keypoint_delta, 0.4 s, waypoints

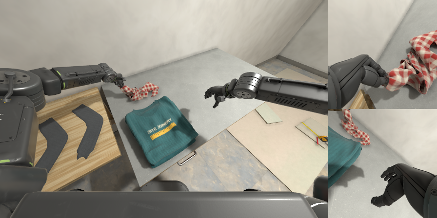R 239 418 375, 0 100 0, -31 0 95, 56, tips 12 5 104, 17 74 105, 3 73 105, -10 73 103, -23 75 92. L -277 475 568, -3 100 7, 5 7 -100, 0, tips 13 -30 105, 18 -42 105, 5 -41 106, -11 -38 102, -23 -40 91. Base. Head 0 52. Camera 1390, 0 79 61, 100 0 0

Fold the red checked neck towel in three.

R500500500501500495499500504t500500500i500500500r500500500l501500500 L528437500491499514491497513t505463479i498520489m500511494r500499500l500500500
